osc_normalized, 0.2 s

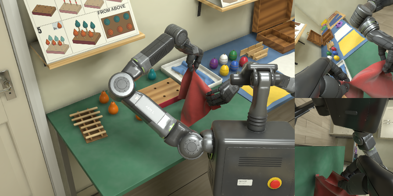R 383 108 152, 24 72 -65, -94 33 2, 0, tips 16 42 125, 21 52 126, 4 48 126, -12 47 121, -28 48 110. L 472 191 269, 5 3 -100, -59 81 -1, 0, tips 15 -40 123, 22 -53 126, 4 -51 124, -13 -47 122, -27 -49 109. Base. Camera -764 358 1083, 78 2 -62, 3 -100 0

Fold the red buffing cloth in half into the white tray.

[-0.041, -0.008, 0.071, -0.090, 0.027, -0.104, 0.99, 0.000, 0.000, 0.000, 0.000, 0.000, 0.000, 0.000, 0.000, 0.000, 0.000, 0.000, 0.000, 0.000, 0.000, 0.000, 0.015, 0.024, 0.011, 0.014, -0.019, -0.001, 1.00, 0.000, 0.000, 0.000, 0.000, 0.000, 0.000, 0.000, 0.000, 0.000, 0.000, 0.000, 0.000, 0.000, 0.000, 0.000, 0.000, 0.000, 0.000]
